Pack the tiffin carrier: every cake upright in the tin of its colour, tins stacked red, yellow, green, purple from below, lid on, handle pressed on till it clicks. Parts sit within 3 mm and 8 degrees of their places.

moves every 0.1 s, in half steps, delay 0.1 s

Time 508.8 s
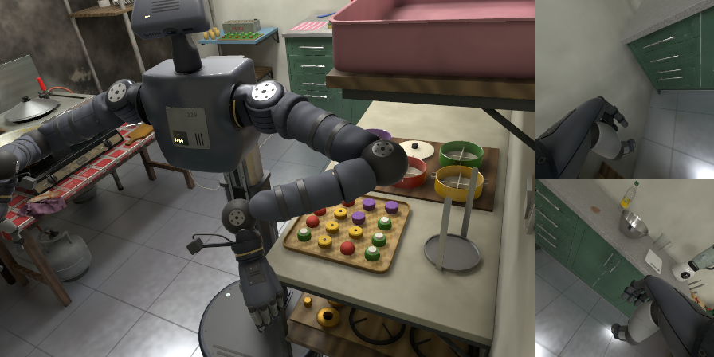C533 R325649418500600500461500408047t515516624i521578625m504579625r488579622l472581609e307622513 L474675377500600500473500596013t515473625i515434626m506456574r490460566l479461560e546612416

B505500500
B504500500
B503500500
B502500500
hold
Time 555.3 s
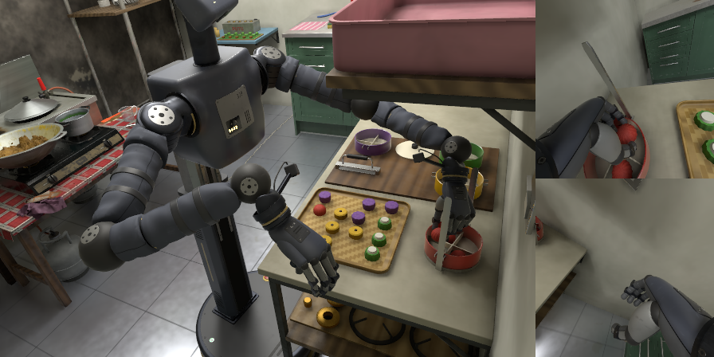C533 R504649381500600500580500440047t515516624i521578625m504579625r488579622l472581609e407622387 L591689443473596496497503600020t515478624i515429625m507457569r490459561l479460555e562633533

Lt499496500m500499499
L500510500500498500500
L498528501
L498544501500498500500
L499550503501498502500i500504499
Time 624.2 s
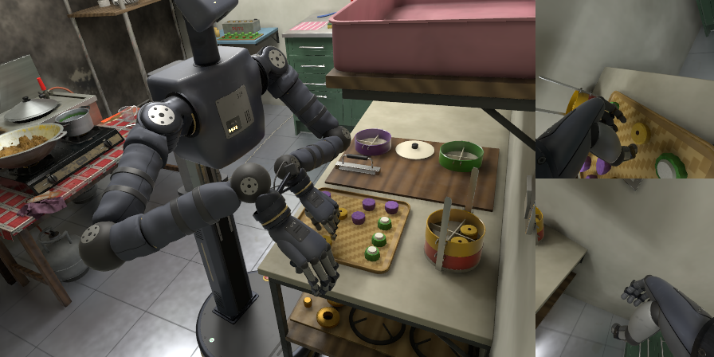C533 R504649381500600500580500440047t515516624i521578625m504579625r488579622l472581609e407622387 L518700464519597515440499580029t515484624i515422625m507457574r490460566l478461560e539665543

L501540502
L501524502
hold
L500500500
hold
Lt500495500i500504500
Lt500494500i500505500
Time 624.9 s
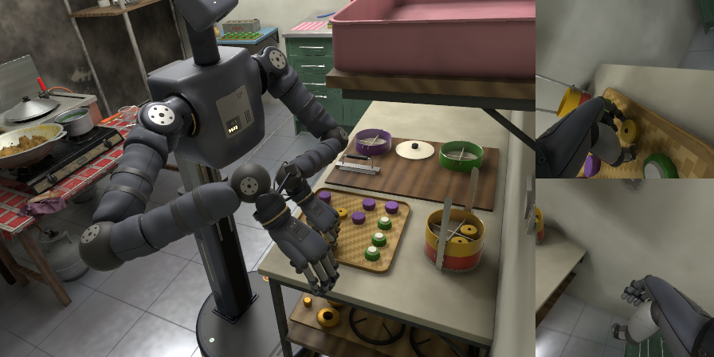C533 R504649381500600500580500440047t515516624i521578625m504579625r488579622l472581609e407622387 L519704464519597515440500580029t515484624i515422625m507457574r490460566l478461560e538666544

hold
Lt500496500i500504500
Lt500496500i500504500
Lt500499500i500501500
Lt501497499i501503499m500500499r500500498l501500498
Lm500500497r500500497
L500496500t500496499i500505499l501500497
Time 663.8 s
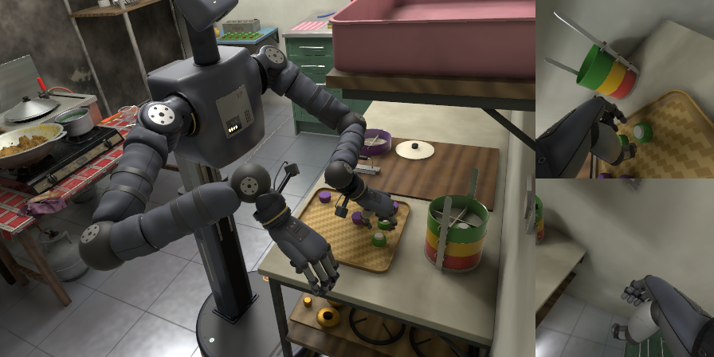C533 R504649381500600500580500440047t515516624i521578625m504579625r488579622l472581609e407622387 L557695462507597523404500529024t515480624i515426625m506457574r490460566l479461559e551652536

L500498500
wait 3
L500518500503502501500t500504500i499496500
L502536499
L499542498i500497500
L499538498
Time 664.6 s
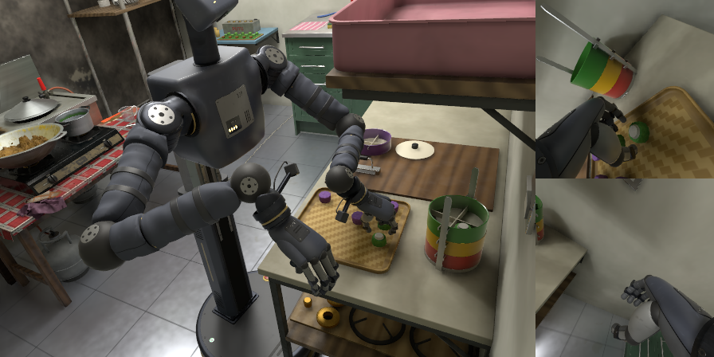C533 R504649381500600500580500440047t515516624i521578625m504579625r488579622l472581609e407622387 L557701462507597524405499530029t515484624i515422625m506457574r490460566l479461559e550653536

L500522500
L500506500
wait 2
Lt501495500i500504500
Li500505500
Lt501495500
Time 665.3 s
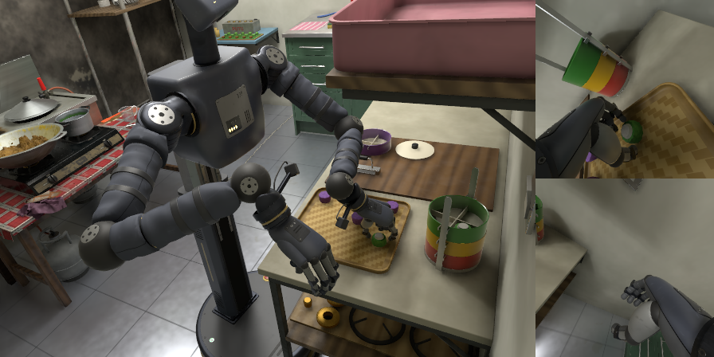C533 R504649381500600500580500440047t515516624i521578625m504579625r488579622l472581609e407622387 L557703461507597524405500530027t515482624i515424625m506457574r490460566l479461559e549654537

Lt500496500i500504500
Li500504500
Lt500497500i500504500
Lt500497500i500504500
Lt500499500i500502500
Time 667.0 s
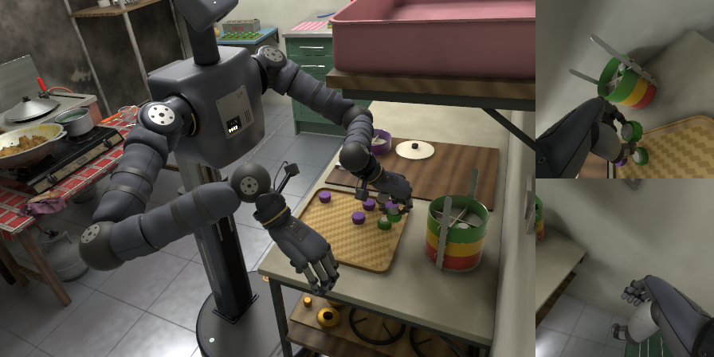C533 R504649381500600500580500440047t515516624i521578625m504579625r488579622l472581609e407622387 L569675458503597524401500516018t515476624i515431625m506457569r490459561l478460555e557640528

L569422482499480498500e525426470
L582438486499484498500t500495499e520436477
L594458492500488500500e513450485
L597486497500494500500e508468494
L589508500e505482497
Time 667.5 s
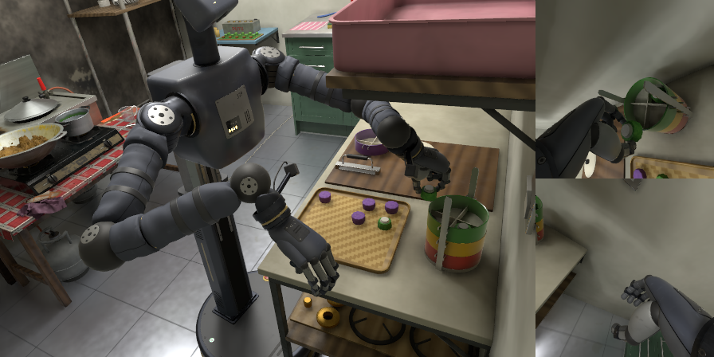C533 R504649381500600500580500440047t515516624i521578625m504579625r488579622l472581609e407622387 L591659454499597524400499501017t515476624i515431625m506457569r490459561l478460555e561625522

L561528501
L528536502
L506528499
hold
hold
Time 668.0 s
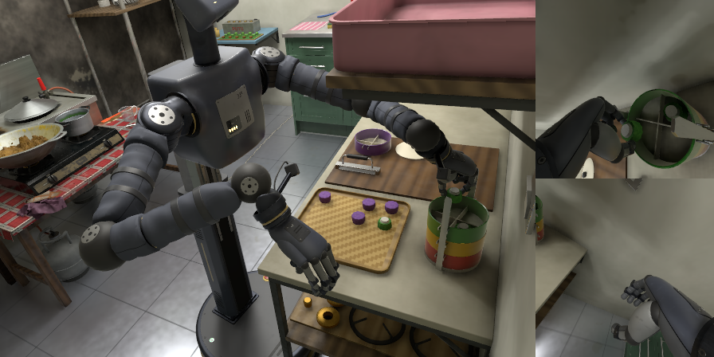C533 R504649381500600500580500440047t515516624i521578625m504579625r488579622l472581609e407622387 L602665454500597524400500501017t515475624i515431625m506457569r490459561l478460555e561626522

hold
L499520503
L496540502
L496550502
L498548501
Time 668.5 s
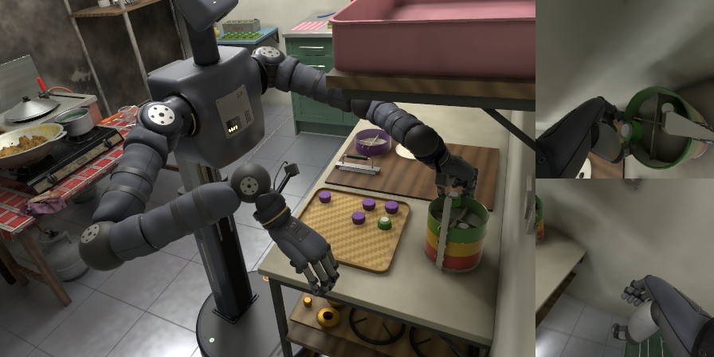C533 R504649381500600500580500440047t515516624i521578625m504579625r488579622l472581609e407622387 L601672454500597524400500501016t515475624i515431625m506457569r490459561l478460555e560629523

L500538500
L500526500
L500512500
hold
hold
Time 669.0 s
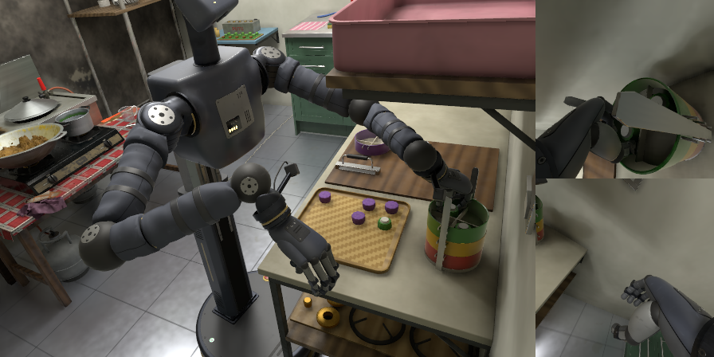C533 R504649381500600500580500440047t515516624i521578625m504579625r488579622l472581609e407622387 L601678454500597524400500501016t515475624i515431625m506457569r490459561l478460555e558632522

L500500500501500502500t500498500
Lt500499500i500501500
Lt500501500i500499500
Lt500502500i500498500
Lt500503500i500497500
hold
Lt500502500i500498500m500500501r500500501l500500501
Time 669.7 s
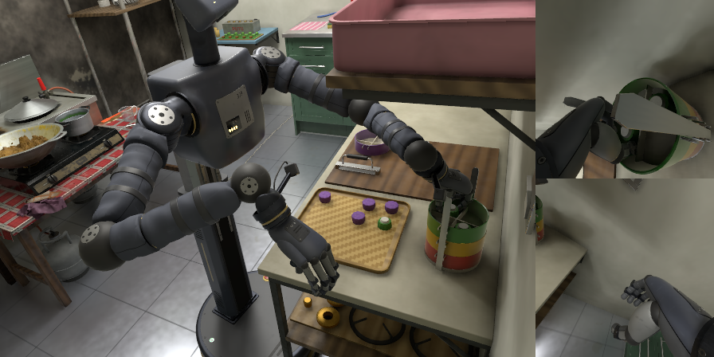C533 R504649381500600500580500440047t515516624i521578625m504579625r488579622l472581609e407622387 L601678454499597525400499501021t515479624i515427625m506457569r490459561l478460555e558632522

Lt500502500m500500503r500500502l500500502
L499496503i500499500m500500504r500501504
L499478503499500498500m500500504l500500502
L498456501
L495434503499504498500r500500502l501501502e517470507
L486428507502510499500
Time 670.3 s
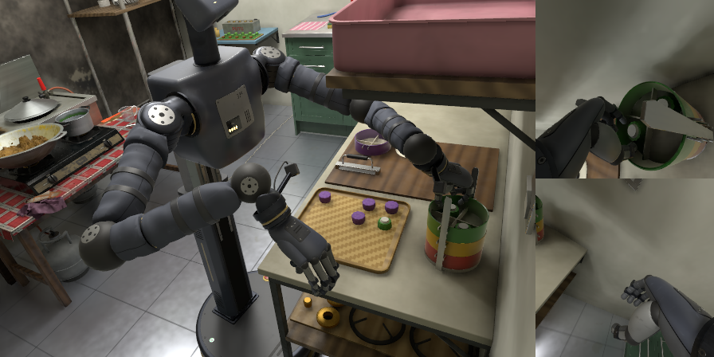C533 R504649381500600500580500440047t515516624i521578625m504579625r488579622l472581609e407622387 L600667455501597524400501503023t515480624i515426625m506457574r491460565l479460559e560628523

L469452520504520498500
L454486529506530499500
L449502536506534499500
L448504535505534497500
L447510533505534497500
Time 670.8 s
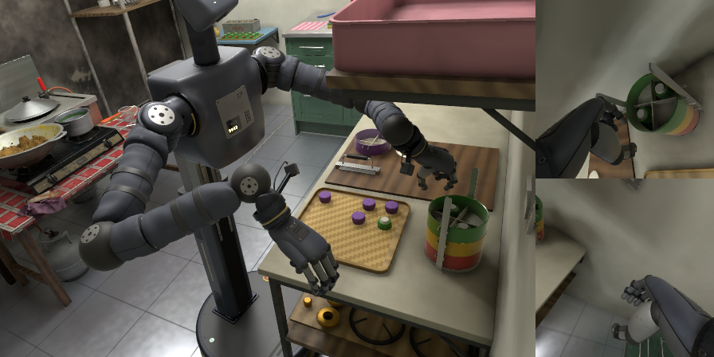C533 R504649381500600500580500440047t515516624i521578625m504579625r488579622l472581609e407622387 L590664462510596527404502528023t515480624i515426625m506457574r491460566l479461559e564629536

L445520534506534499500
L445538534506536499500e505512555
L447554533506534499500
L450572534506534499500
L452582533504534500500
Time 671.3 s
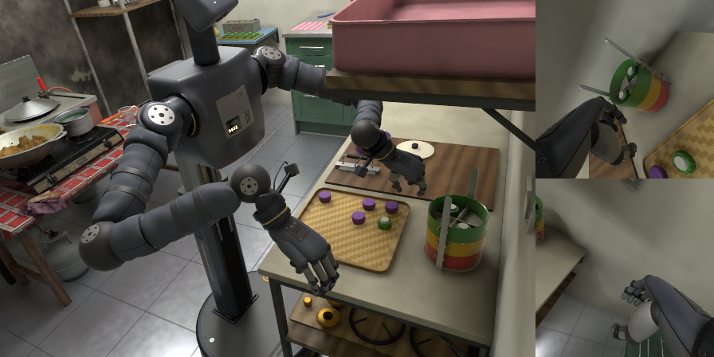C533 R504649381500600500580500440047t515516624i521578625m504579625r488579622l472581609e407622387 L576676471521594527418501557023t515480624i515426625m506457574r491460566l479461559e565634551

L452584533504532498500
L454576529504528498500
L464560522504522498500
L477540516502516499500e496504520
L488520508e500498509
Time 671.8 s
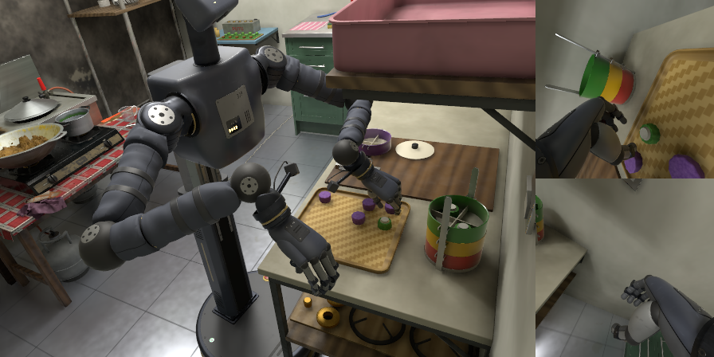C533 R504649381500600500580500440047t515516624i521578625m504579625r488579622l472581609e407622387 L565693477528593524434500575023t515480624i515426625m506457574r491460566l479461559e562640561

Le499500503
hold
hold
L500520500t500505500i500496500
L501540497503500501500
L499546498
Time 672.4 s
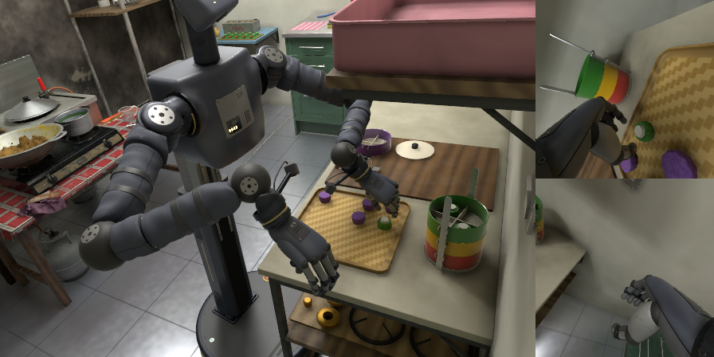C533 R504649381500600500580500440047t515516624i521578625m504579625r488579622l472581609e407622387 L565699478528593525434499576028t514483624i515423625m506457574r491460566l479461559e561642561

L502538499
L500522500i500499500
L500506500
hold
hold
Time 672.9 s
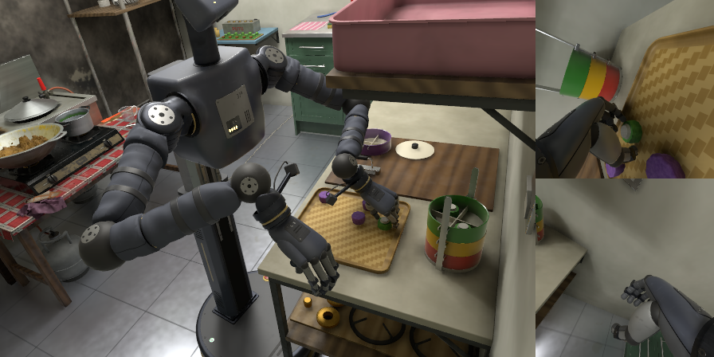C533 R504649381500600500580500440047t515516624i521578625m504579625r488579622l472581609e407622387 L565704477528593525435499576030t514485624i515422625m506457574r491460566l479461559e559644560

Lt500495500i500505500
hold
Li500505500
Lt500496500i500505500
Lt500496500i500505500
Li500505500
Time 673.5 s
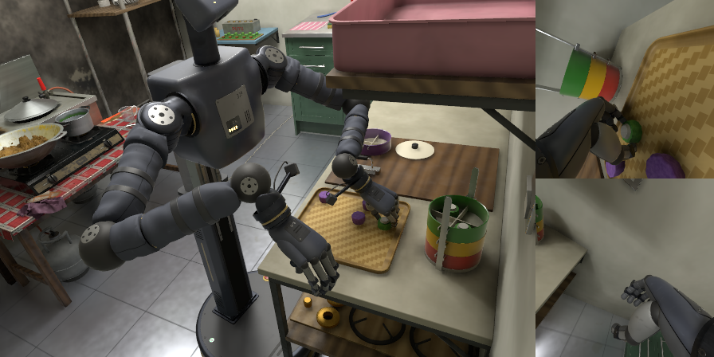C533 R504649381500600500580500440047t515516624i521578625m504579625r488579622l472581609e407622387 L565704477528593525434499576020t515478624i515430626m506457574r491460566l479461559e559644561

Lt501500500i500505500
Lt501497499i501504499r500500499
Lt501496499m500500498r500500498l500500498
Lt500493499i500504499m500500497r500500497
L500488500m500500497r500500497l500500497
L500464500t500495500m500500497
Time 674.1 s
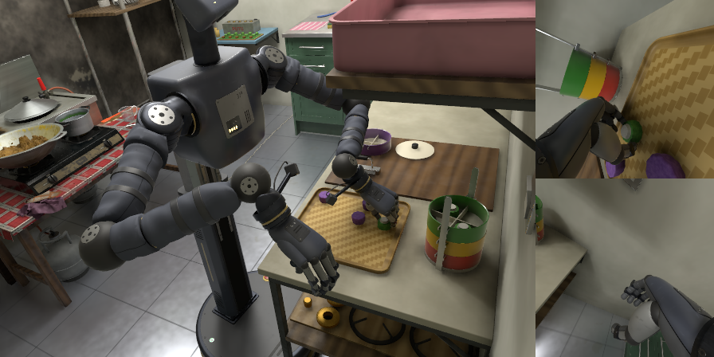C533 R504649381500600500580500440047t515516624i521578625m504579625r488579622l472581609e407622387 L565703478528593525434499576018t515477624i515431625m506457571r491460563l479461557e560644561

L503440496500502500500r499499498l500499498
L507424492500506500500e521464498
L519418484500512500500e525454497
L536414469500522500500
L546414457500528500500
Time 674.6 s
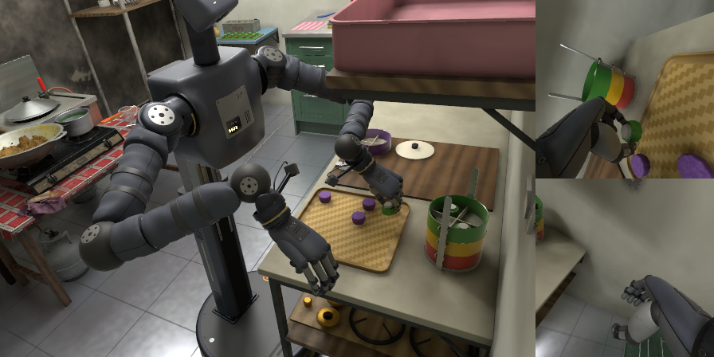C533 R504649381500600500580500440047t515516624i521578625m504579625r488579622l472581609e407622387 L571681472531593521444499583017t515477624i515431625m507457569r490459561l478460555e565634560

L551414455500530500500
L554418451500532500500
L557424449498534501500
L560434446498536501500i501505499m500499499r500499499
L562446445497538499500e511460481
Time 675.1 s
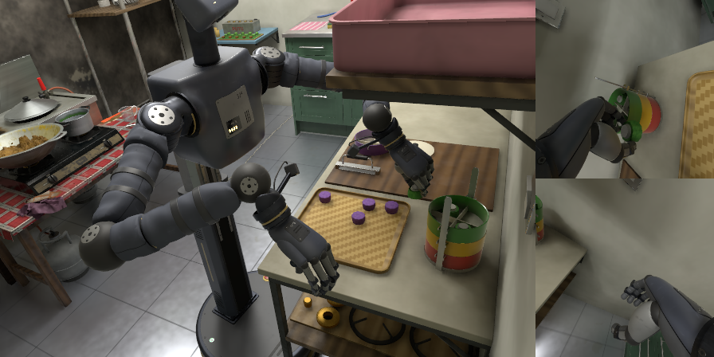C533 R504649381500600500580500440047t515516624i521578625m504579625r488579622l472581609e407622387 L587661458536593511473499596017t515477625i515432625m507456569r490459561l478460555e569622557

L566458445497538499500
L575472443500538500500
L582498449500532500500
L582528457499522498500t499495499
L569546473499512498500
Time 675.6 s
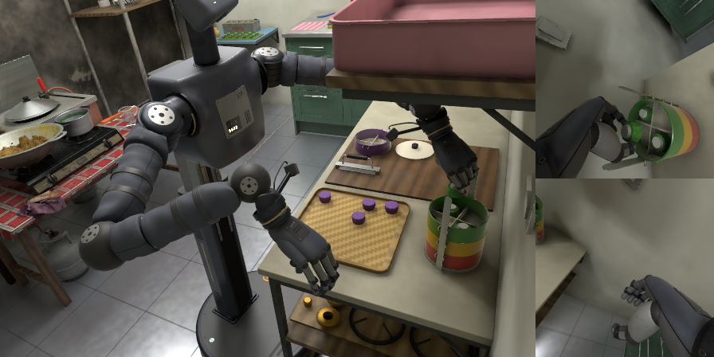C533 R504649381500600500580500440047t515516624i521578625m504579625r488579622l472581609e407622387 L607660445537593501500499600017t514476624i515432625m507456568r490459561l478460555e570617546

L547544486
L526530494
L508514498
hold
hold
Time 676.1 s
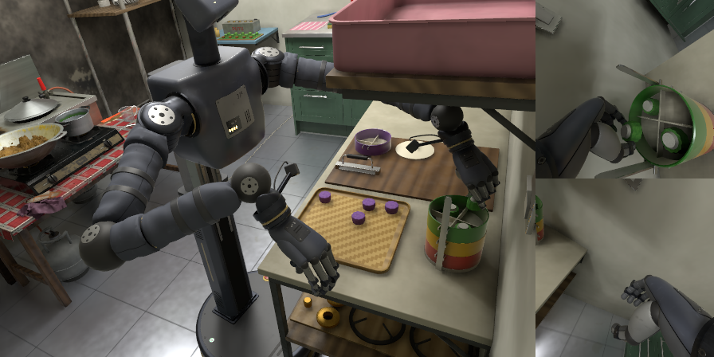C533 R504649381500600500580500440047t515516624i521578625m504579625r488579622l472581609e407622387 L612665443537593500501500600017t514476624i515432625m507456568r490459561l478460555e569620541

hold
L500520500t501496499
L500540500
L498550501
L498550501
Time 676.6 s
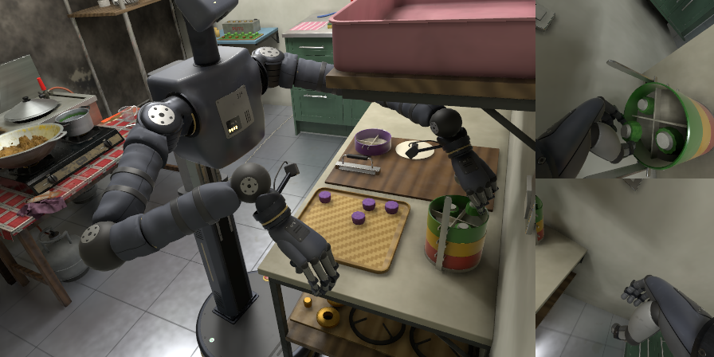C533 R504649381500600500580500440047t515516624i521578625m504579625r488579622l472581609e407622387 L612672443537593500501500600017t514476624i515432625m507456568r490459561l478460555e568623541

L500540500499500498500
L500526500
L500512500
hold
hold
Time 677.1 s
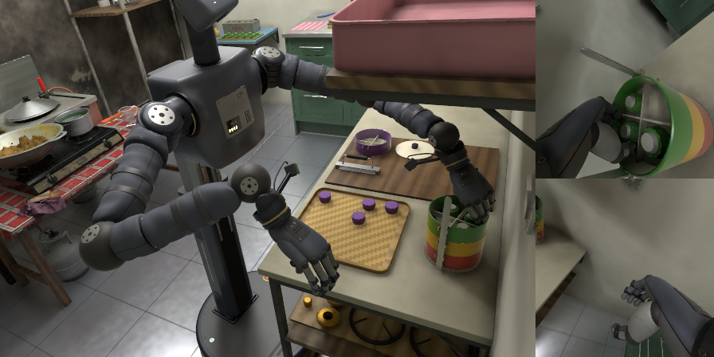C533 R504649381500600500580500440047t515516624i521578625m504579625r488579622l472581609e407622387 L612678443538592500501500600017t514476624i515432625m507456568r490459561l478460555e567626540

hold
L498498501
L498496501e504490503
L498496501
L496498500
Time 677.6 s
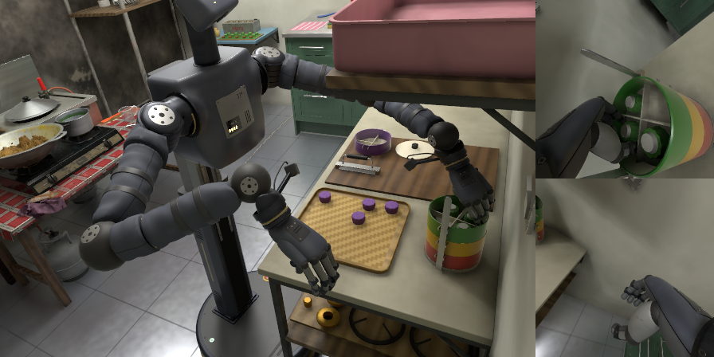C533 R504649381500600500580500440047t515516624i521578625m504579625r488579622l472581609e407622387 L612678443538592500501500600017t514476624i515432625m507456568r490459561l478460555e567625541

L496502500
hold
hold
hold
L500500500t501498500i500502500
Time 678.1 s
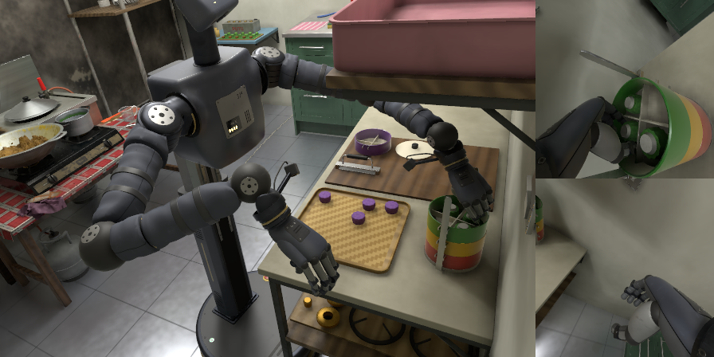C533 R504649381500600500580500440047t515516624i521578625m504579625r488579622l472581609e407622387 L611678443538592500501500600017t514476624i515432625m507456568r490459561l478460555e567625541

Lt501500500i500501500
Lt500502500i500499500
Lt499503500i500497500
Lt499503500i500496500
Lt500502500i500497500
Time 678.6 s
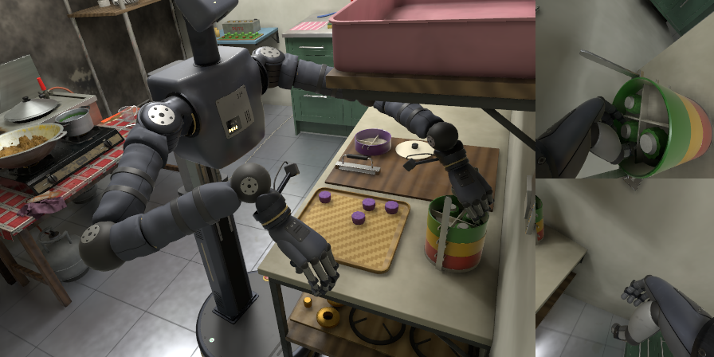C533 R504649381500600500580500440047t515516624i521578625m504579625r488579622l472581609e407622387 L611678443538592500501500600022t514479624i515429625m507456568r490459561l478460555e567625541

Li500498500m500500501r500500501l500500501
hold
L500486500i500498500
L500462500
L490440503m500500502r500501501l500501501
L470428508m500501503r500500502l500500501
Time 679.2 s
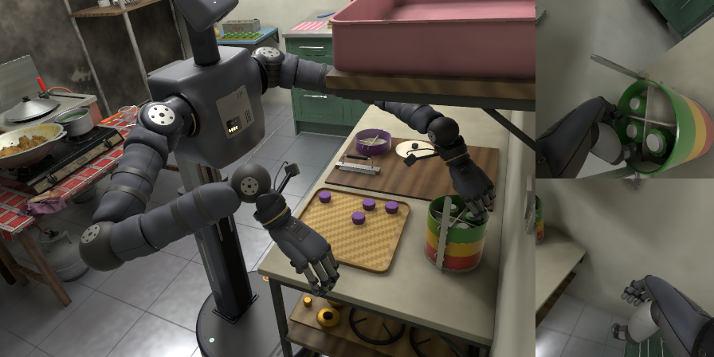C533 R504649381500600500580500440047t515516624i521578625m504579625r488579622l472581609e407622387 L611671443538592500501500600023t514480624i515426625m507456569r490459562l478460556e568622542

L445440516m500501504r500501503l500500502
L415470522501502502500r500500502
L396496529503508505500r500500502
L393504531505516511500m500500501l501500501e502500541
L395508532508522516500r500500501
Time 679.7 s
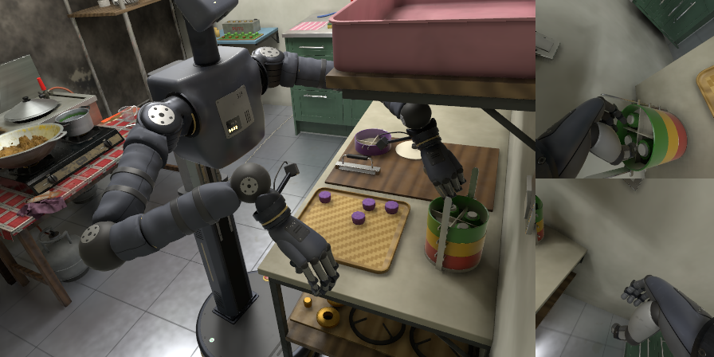C533 R504649381500600500580500440047t515516624i521578625m504579625r488579622l472581609e407622387 L585664450534594499509498600023t515480624i515426625m507457574r490459565l478460559e570620553

L397510531510528520500
L398520533511530522500l500501501
L400530532512530523500
L401538531512532523500
L403540530511532522500
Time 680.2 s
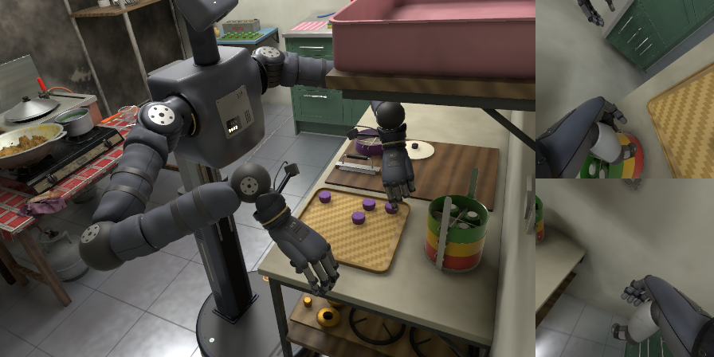C533 R504649381500600500580500440047t515516624i521578625m504579625r488579622l472581609e407622387 L558671458515599501537493593023t515480624i515426625m507457574r490459566l478461560e569623558

L403542530511530522500e495518503
L402542528509530522500
L402542528509530522500
L401544529511530522500
L402542528510530520500
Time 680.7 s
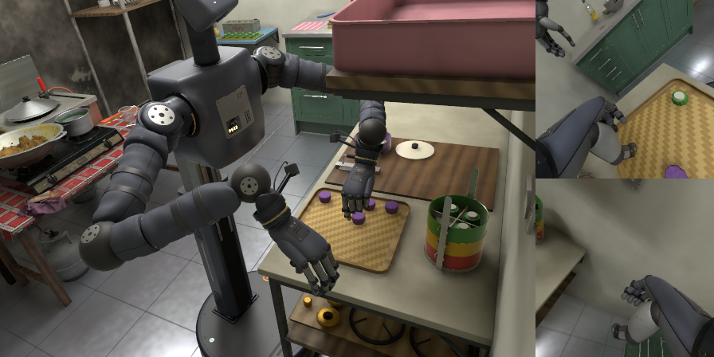C533 R504649381500600500580500440047t515516624i521578625m504579625r488579622l472581609e407622387 L530683466497600508562495578023t515480624i515426625m507457574r490459566l478461560e566631557

L403542530510530520500
L403542530511530522500
L404542527510528520500e482534473
L419534522508524516500
L442526518506518513500
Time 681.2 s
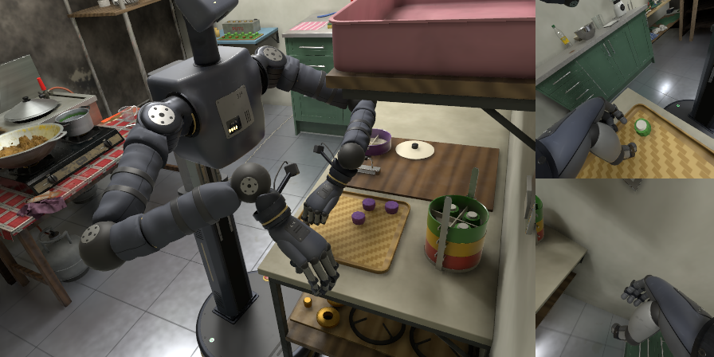C533 R504649381500600500580500440047t515516624i521578625m504579625r488579622l472581609e407622387 L507692473485597518579501561023t515480624i515426625m507457574r490459566l478461560e562640551

L463516511504512509500
hold
hold
hold
L499512498t501505500i500496500
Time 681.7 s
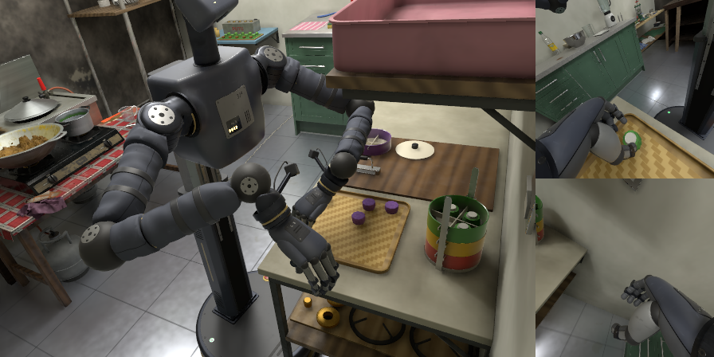C533 R504649381500600500580500440047t515516624i521578625m504579625r488579622l472581609e407622387 L503694475482596521582503557023t515480624i515426625m507457574r490459566l478461560e561642549

L499524498498498501500
L497532499t500504500
L500534500
L500532500i500499500
L500526500
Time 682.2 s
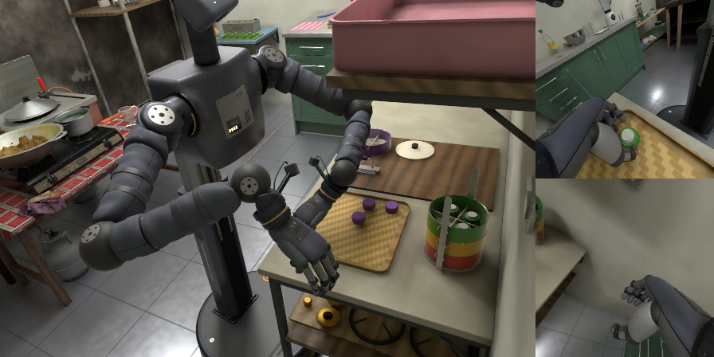C533 R504649381500600500580500440047t515516624i521578625m504579625r488579622l472581609e407622387 L502702474481596520582504557030t515484624i515422625m507457574r490459566l478461560e558646549

L500514500
hold
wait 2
Lt500495500i500505500
hold
Lt500495500i500505500
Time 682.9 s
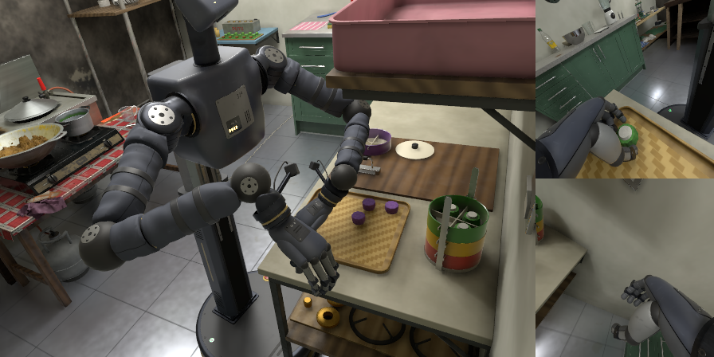C533 R504649381500600500580500440047t515516624i521578625m504579625r488579622l472581609e407622387 L502704474481596520582504557025t515481624i515425625m507457574r490459566l478461560e558646549

Lt500496500i500505500
Lt500496500
Lt500496500i500505500
Lt500499500i500502500
Lt500497499i500504499m500500498r500500498l501500498
Lm500500497r500500497
Lt500495499i500505499m500500497l501500497
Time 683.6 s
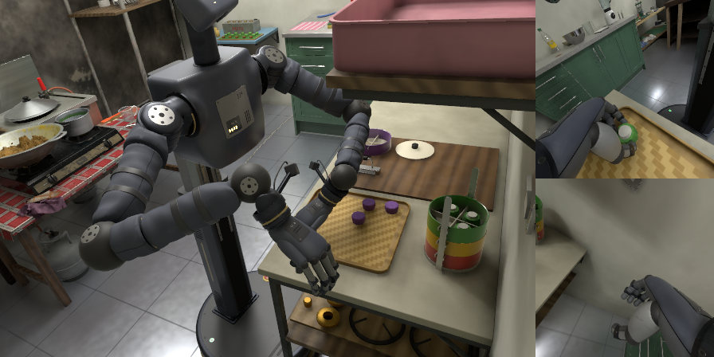C533 R504649381500600500580500440047t515516624i521578625m504579625r488579622l472581609e407622387 L502704474481596520582504557020t515478624i515430625m507457572r490459564l479461558e558646549

L500488500m500500497r500500497
L500466500r500499498l500499498
L508446498500496500500m500499498r500499498
L525432497500492500500e522464509
L549436491500482500500e523460520
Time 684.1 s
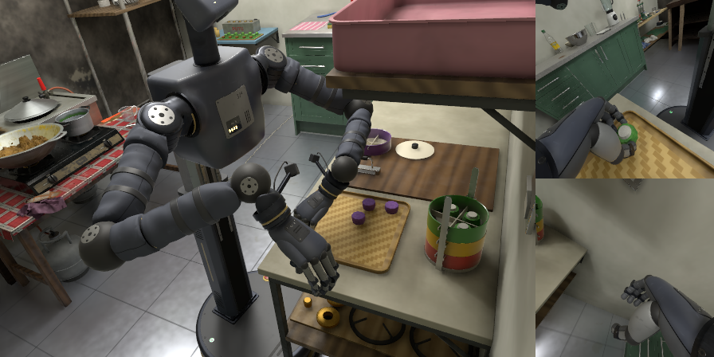C533 R504649381500600500580500440047t515516624i521578625m504579625r488579622l472581609e407622387 L506692473481596519579504561019t515478624i515430625m507456569r490459561l479460555e561642551

L578450486500472500500e520466532
L597462483500466500500e516472537
L603466483501464502500e513472536
L600468482500462500500
L598468483500462500500
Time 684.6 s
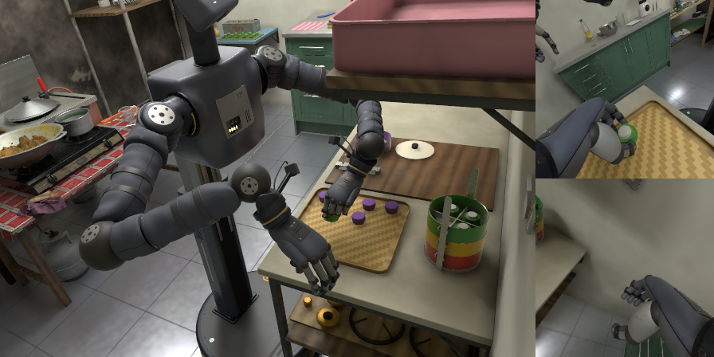C533 R504649381500600500580500440047t515516624i521578625m504579625r488579622l472581609e407622387 L529682469475596513558504581019t515477624i515431625m507456568r490459561l479460555e565633559

L600466482500464500500
L601466484500464500500
L601468484500462500500
L600466482502462499500e510474506
L599466480502464499500e510474497
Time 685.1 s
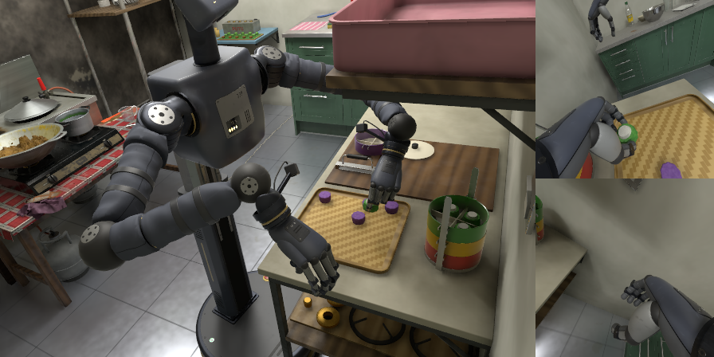C533 R504649381500600500580500440047t515516624i521578625m504579625r488579622l472581609e407622387 L556673464472596504526504596019t515477624i515431625m507456568r490459561l479460555e567628563

L598468478499466498500e509478491
L594472469499468498500e507482479
L591474458500472500500e507484456
L583480443500478500500e504486436
L573488431499486498500
